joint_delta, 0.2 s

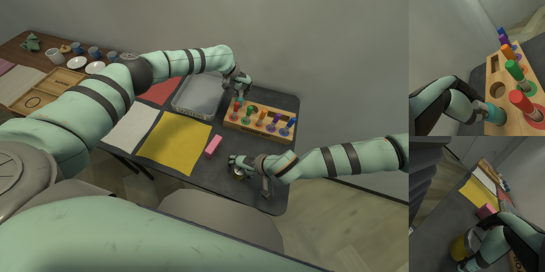R joints 75 43 -112 121 25 -37 75, 302 -38 52, 0 0 -100, 35 94 0, 66, tips 12 0 105, 18 78 105, 3 78 105. L joints 74 26 -77 53 113 -46 -16, 602 27 123, 0 -2 -100, -52 86 -2, 13, tips 11 -25 105, 17 -50 106, 3 -52 105. Torso joints 325. Base. Head 17 57. Camera 85 20 638, 47 16 -87, 29 -96 -2

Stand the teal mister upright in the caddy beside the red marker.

R501500500499500502499495t500504500i500496500m500496500 L499500500499500500499487t502491497i500506498m500503499 B500500500
